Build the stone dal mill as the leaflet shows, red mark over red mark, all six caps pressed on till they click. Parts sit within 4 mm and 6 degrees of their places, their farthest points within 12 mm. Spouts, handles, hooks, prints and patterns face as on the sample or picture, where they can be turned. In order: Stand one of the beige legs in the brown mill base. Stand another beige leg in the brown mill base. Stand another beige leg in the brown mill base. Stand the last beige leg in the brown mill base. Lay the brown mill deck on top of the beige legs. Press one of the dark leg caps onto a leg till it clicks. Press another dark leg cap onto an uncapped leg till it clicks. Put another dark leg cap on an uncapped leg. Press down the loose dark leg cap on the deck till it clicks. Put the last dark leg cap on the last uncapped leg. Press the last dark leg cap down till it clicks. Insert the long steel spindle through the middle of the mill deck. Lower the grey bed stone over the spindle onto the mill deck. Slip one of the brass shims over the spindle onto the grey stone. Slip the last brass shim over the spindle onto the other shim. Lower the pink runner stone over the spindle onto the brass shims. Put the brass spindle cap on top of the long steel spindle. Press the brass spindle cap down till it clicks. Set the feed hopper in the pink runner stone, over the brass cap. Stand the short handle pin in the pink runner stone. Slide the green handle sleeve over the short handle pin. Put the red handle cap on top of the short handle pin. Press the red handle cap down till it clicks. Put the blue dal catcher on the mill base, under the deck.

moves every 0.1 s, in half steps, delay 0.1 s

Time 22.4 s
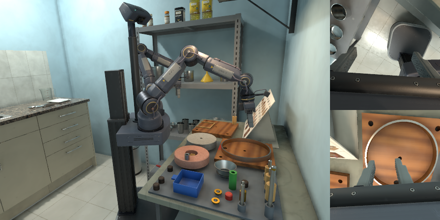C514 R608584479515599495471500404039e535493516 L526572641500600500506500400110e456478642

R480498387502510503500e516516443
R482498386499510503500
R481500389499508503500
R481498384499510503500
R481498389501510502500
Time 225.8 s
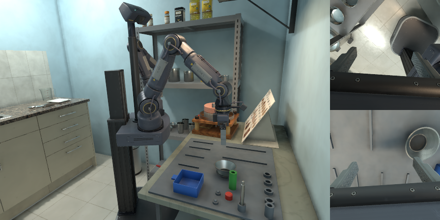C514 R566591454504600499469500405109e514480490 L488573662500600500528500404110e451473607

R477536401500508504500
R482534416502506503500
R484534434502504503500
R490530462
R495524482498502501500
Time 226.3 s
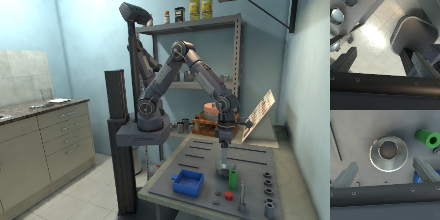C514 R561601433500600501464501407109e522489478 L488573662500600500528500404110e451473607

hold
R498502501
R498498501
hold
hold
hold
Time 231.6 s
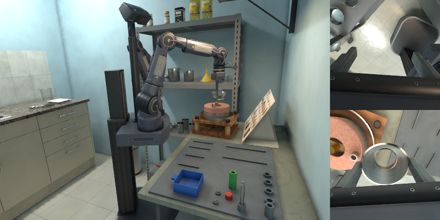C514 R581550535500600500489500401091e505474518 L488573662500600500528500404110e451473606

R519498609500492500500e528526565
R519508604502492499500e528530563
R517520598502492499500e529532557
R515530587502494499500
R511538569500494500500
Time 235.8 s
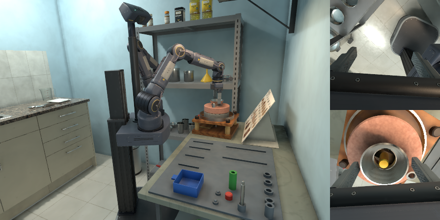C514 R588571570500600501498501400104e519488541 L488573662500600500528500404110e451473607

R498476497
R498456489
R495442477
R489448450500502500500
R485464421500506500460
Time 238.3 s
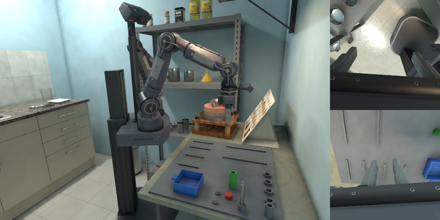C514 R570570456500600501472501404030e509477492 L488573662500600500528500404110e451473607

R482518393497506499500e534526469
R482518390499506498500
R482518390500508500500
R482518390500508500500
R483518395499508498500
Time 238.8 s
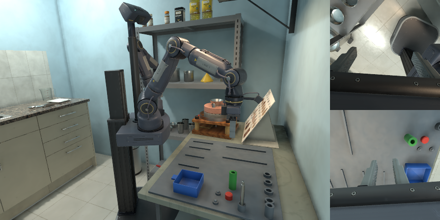C514 R566575427499600501465501406030e518484482 L488573662500600500528500404110e451473607

R482518393497508499500
R481516391497508499500
R481516389500508500500
R481514389499508498500
R484516396499506498500
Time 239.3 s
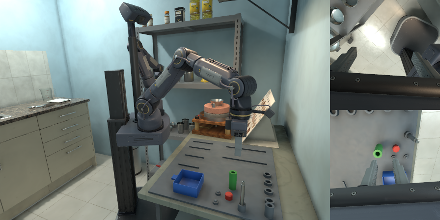C514 R562580399500600501459501409030e524498466 L488573662500600500528500404110e451473607

R483522411497506499500
R487526432
R493526459499504498500
R495520482
R500510496
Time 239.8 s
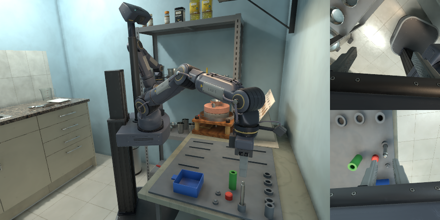C514 R559586381500600501455501411030e525515451 L488573661500600500528500404110e451473607

hold
hold
hold
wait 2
R499496506
hold
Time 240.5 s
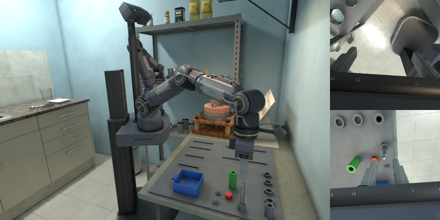C514 R559587381500600500455500411030e525516450 L488573661500600500528500404110e451473607

hold
hold
R497506502
R498516501501500502500
R499532503
R499542503
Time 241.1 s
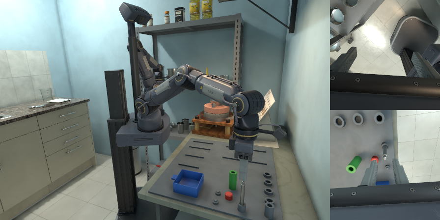C514 R559589381500600500455500411030e525516450 L488573661500600500528500404110e451473607

R498548501e513520501
R498548501498500501500
R498544501
R499536503
R498526501
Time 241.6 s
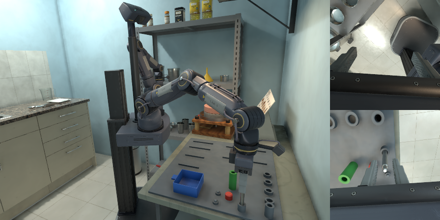C514 R559601381499600500455500411030e528521450 L488573661500600500528500404110e451473607

R498516501
R498508501
hold
hold
R499496503500500500470
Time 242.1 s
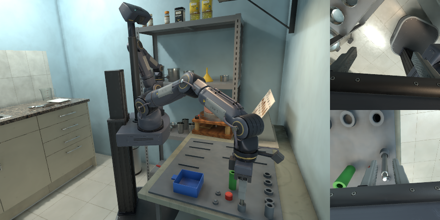C514 R559606381499600500455500411030e528523449 L488573661500600500528500404110e451473607

hold
hold
hold
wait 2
R498496501
R498488501
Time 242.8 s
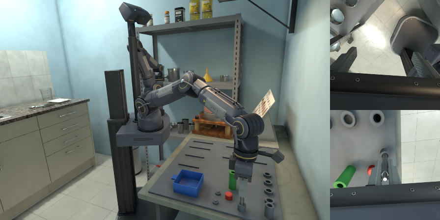C514 R559605381499600500455500411011e528523449 L488573661500600500528500404110e451473607

R498474501
R498452501
R499434506
R500420519500498500500
R501416535
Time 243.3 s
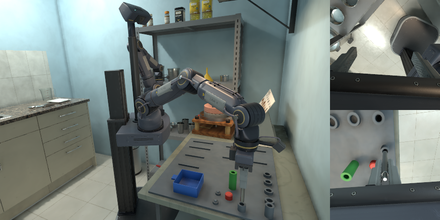C514 R559595381499600500455499411011e527520450 L488573661500600500528500404110e451473607

R505426563500496500500
R507440588500494500500
R509450603500494500500
R509456603500494500500e484424575
R509460603500494500500e480434570
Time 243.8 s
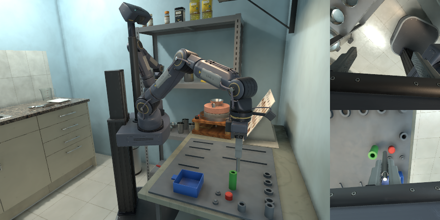C514 R561579401499600499459499409011e524500464 L488573662500600500528500404110e451473607

R511462607502492499500
R510462605503494501500
R510462605501494502500
R511464607500494500500
R511466610500494500500
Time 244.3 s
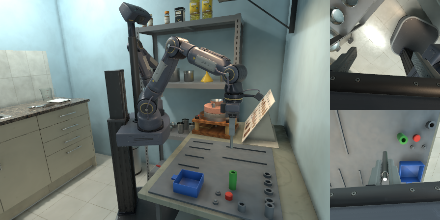C514 R564570427499600500464500407011e517484480 L488573662500600500528500404110e451473607

R510466608500494500500
R511468610501492502500e461472539
R510470605503492501500e465476534
R511470607502494499500
R510472605500494500500
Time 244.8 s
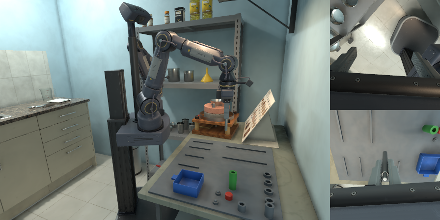C514 R567562455500600500470500405011e505475491 L488573662500600500528500404110e451473607

R511472607500494500500
R511474607500494500500
R511474610500492500500
R512476608500492500500
R512478608503494501500
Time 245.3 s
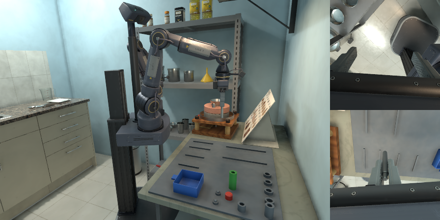C514 R571555483500600499476499403011e498472497 L488573662500600500528500404110e451472607

R511478610503494501500
R509480608500494500500e503498541
R512480611500492500500e506500546
R512482608502492499500e510502546
R511484607502494499500
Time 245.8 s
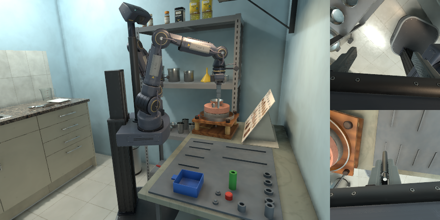C514 R574550511500600499482499402011e498471506 L488573662500600500528500404110e451473607

R511484610500494500500
R511486610500494500500
R511488610502492499500
R511488607502492499500
R510492598500494500500
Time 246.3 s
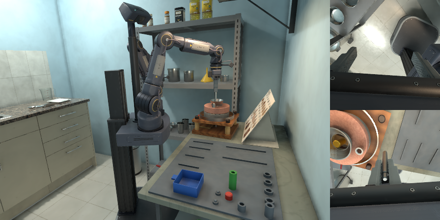C514 R577547540500600500488500401011e502473518 L488573662500600500528500404110e451473607

R509502585500496500500
R505514563502496499500
R502518537
R500518514
R498512501
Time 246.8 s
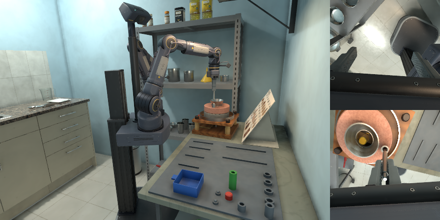C514 R579549557500600500491500400011e507477529 L488573662500600500528500404110e451473607

hold
hold
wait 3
R500500496
R498500494
hold
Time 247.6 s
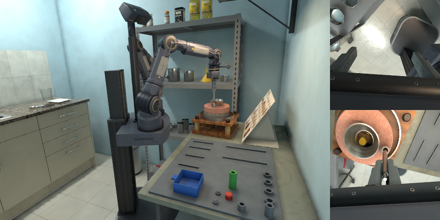C514 R579551557500600500491500400011e507477529 L488573662500600500528500404110e451473607

hold
hold
R497506499
R494512499502500499500
R494516499e498500504
R496514498e498500504
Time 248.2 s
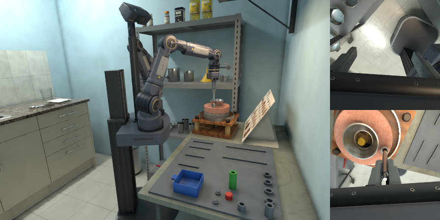C514 R579552556500600500491500400011e507477529 L488573662500600500528500404110e451473607

R499514498502500499500e500502504
R499514498
R499512498
R497512499
R497516499
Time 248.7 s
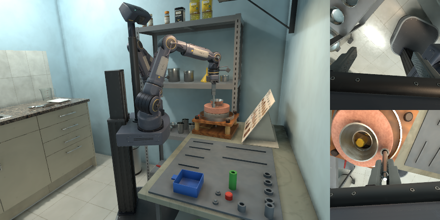C514 R579556556501600501491502400011e507477529 L488573662500600500528500404110e451473607

R497520499
R497522499
R497524499501500502500
R497524499
R497522499
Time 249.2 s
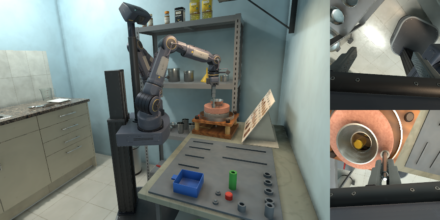C514 R579560556501600501491502400011e508478530 L488573662500600500528500404110e451473607

hold
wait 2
R496502498
R496498498500500500513
hold
hold
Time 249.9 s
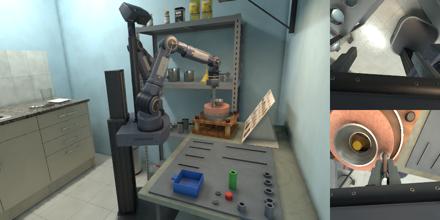C514 R579562556501600502491502400011e508478530 L488573662500600500528500404110e451473607

hold
R497496499
R499488498
R499476498
R499454498
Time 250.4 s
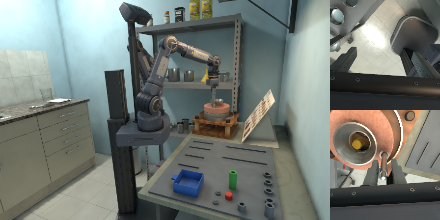C514 R578561556501600502491502400024e508478530 L488573662500600500528500404110e451473607

R498434497
R497422488
R496420474
R493436448500502500500
R488462422501504502522
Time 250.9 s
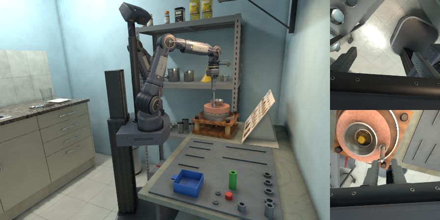C514 R578545554501600502491502400024e505475526 L488573662500600500528500404110e451473607

R487486397499506503500e476484451
R486502388498506501500
R485514387
R486520388500504500500
R487526390500506500500
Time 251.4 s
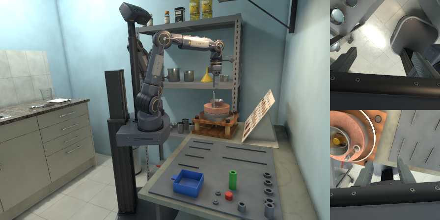C514 R575541530500600501487501401046e499472513 L488573662500600500528500404110e451473607

R485530391500506500500
R485534391497506499500
R485536395
R485540395500504500500
R485542395500506500500e505504478
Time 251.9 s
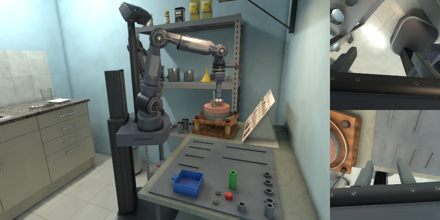C514 R572549502501600501482501402046e496471501 L488573662500600500528500404110e451473607

R487544397500506500500
R488546399498504501500
R488548399498504501500
R488548403499506498500
R487548402499506498500
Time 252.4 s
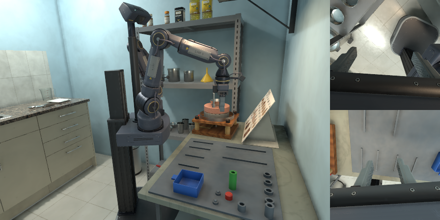C514 R569561475500600501478501402046e500473495 L488573662500600500528500404110e451473607

R487548402
R487548402498504501500
R487548402500506500500
R486550400499506498500
R487548402499504498500
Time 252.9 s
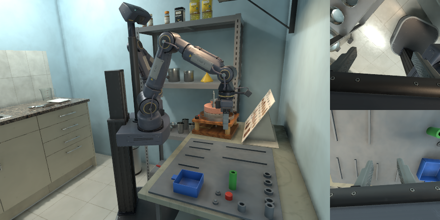C514 R566574449500600501474501403046e510478488 L488573662500600500528500404110e451473607

R487546402498504501500
R488546399498506501500e549546457
R489544400e544550453
R486542400499504498500
R488540418499504498500
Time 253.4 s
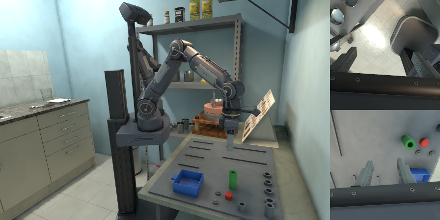C514 R563587423499600501470500405046e522489477 L488573662500600500528500404110e451473607

R490540435499504498500
R494534461
R498522482
R498510497
R498502501
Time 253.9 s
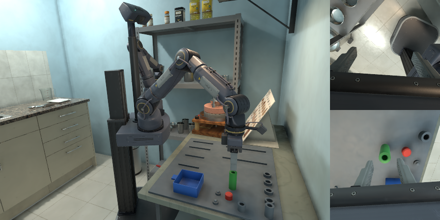C514 R561597409500600501468501405046e526499467 L488573661500600500528500404110e451473607

hold
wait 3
R498498504
hold
R499498503
hold
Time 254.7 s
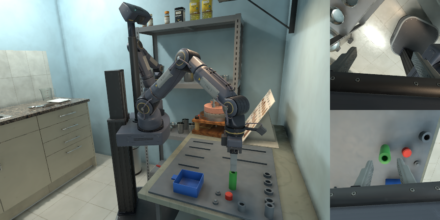C514 R561597409500600500468500405046e526499467 L488573662500600500528500404110e451473607

hold
R498508501498500501500
R498518501
R499534503500502500500
R501546502500502500500
R500548500
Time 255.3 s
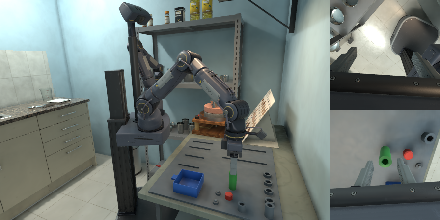C514 R561602409500600500467500406046e528501467 L488573662500600500528500404110e451473607

R498540501
R498530501
R498520501
hold
hold
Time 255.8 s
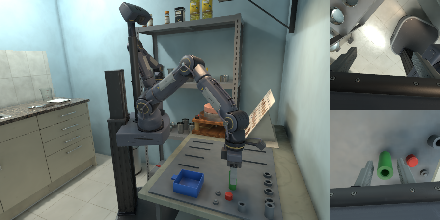C514 R561611409500600500467500406046e531506464 L488573661500600500528500404110e451473607

R498498501
R498498501500500500460
R498498501500500500460
R498498501500500500460
hold
R498498501500500500462
hold
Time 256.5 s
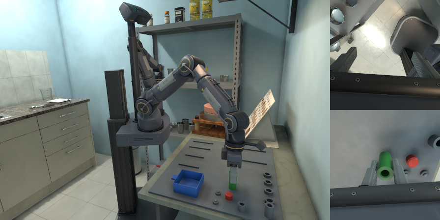C514 R561611409500600500467500406027e531506464 L488573662500600500528500404110e451473607

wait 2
R498492501
R498484501
R499466503
R499444506
R499428517e482460528
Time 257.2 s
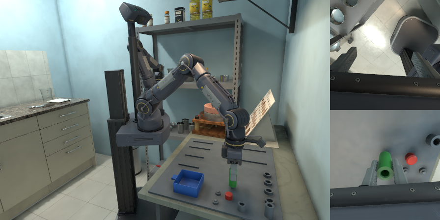C514 R562607409499600500467500406027e530504465 L488573661500600500528500404110e451473607

R502422537500498500500e480450539
R507428562500496500500e475444549
R508438583500496500500e471442554
R509446596500496500500e468446558
R511450602500496500500
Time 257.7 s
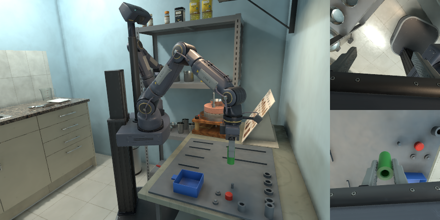C514 R563589423500600499469499405027e524491475 L488573662500600500528500404110e451473607

R511450602501494502500
R510452601501494502500
R510452598
R510452601502496499500
R510452601502494499500
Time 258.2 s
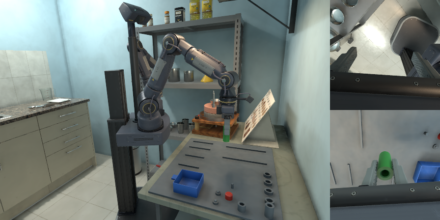C514 R566577449500600499473499404027e513480489 L488573662500600500528500404110e451473607

R510452601500494500500
R510452598501496502500e466480531
R511450602501496502500e467484530
R510452601500494500500e471486526
R510452601500494500500
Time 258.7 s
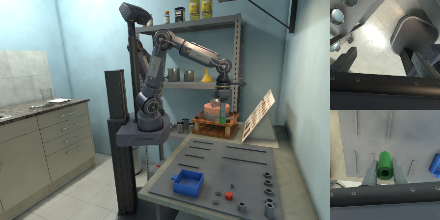C514 R569565474500600499477499403027e502474496 L488573662500600500528500404110e451473607

R511452600502496499500
R511454600503496501500
R512452601503494501500
R510452598500494500500
R511452600500496500500
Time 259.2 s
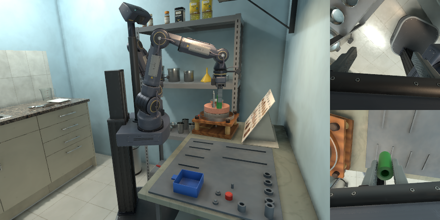C514 R572553500500600500482500402027e498471502 L488573662500600500528500404110e451473607

R510452601500496500500
R510452601500496500500e507502545
R510452598500494500500e510504548
R510452598e513506546
R511452600502494499500e516510547
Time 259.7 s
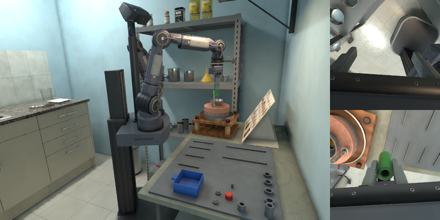C514 R575540526500600499486499401027e498471512 L488573662500600500528500404110e451473607

R510452598e518512550
R510454598502496499500
R508460587500496500500
R509472577501494502500
R506488553
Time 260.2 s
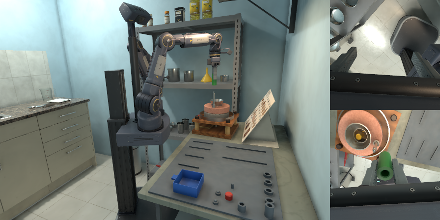C514 R578529551500600499490499401027e503475525 L488573662500600500528500404110e451473606

R502504529
R500508512
R499506503
hold
hold
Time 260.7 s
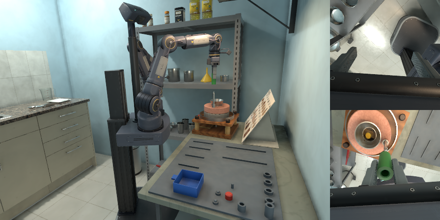C514 R579530557499600500491500400027e506477529 L488573662500600500528500404110e451473607

hold
hold
hold
R497500495
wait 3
R499508498
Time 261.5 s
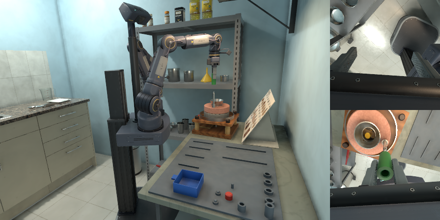C514 R579530557499600500491500400027e506477529 L488573662500600500528500404110e451473607

R499518498
R498530497
R498534497
R499532498
R497526499
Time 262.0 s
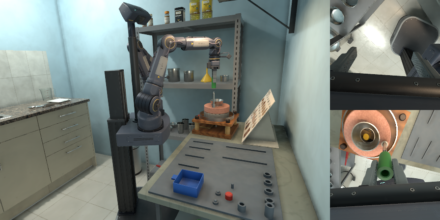C514 R579536556499600500491500400027e506477529 L488573662500600500528500404110e451473607

R497518499
R497514499
R499514498
R499516498
R498526497
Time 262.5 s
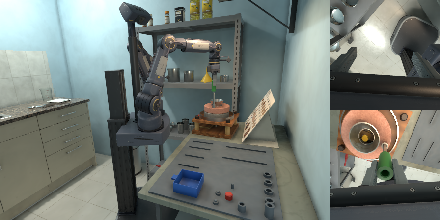C514 R579541557500600500491500400027e506477529 L488573662500600500528500404110e451473607

R498536497
R499546498
R500550500e501504513
R499552498
R499550498499500498500
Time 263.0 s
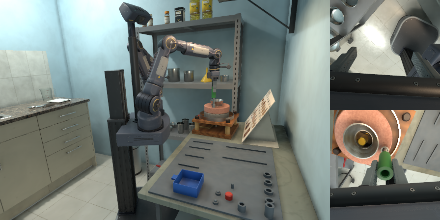C514 R579552556499600500491500400027e507477531 L488573662500600500528500404110e451473607

R499538498
R499528498
R499520498
R498514497
R498508497
